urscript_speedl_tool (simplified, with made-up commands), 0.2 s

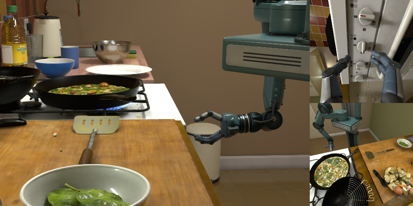R 138 388 1340, -99 10 -9, 9 99 14, 44, tips 0 -30 122, 10 28 123, -10 28 124. Camera 1212, 0 22 97, 100 -1 0

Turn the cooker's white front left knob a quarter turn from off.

speedl(in_tool([0.004, -0.047, -0.099, -0.25, -0.13, -0.02]), a=5)
rq_move(136)
set_thumb([0.000, 0.000, 0.000])
set_index([0.000, 0.000, 0.000])
set_middle([0.000, 0.000, 0.000])
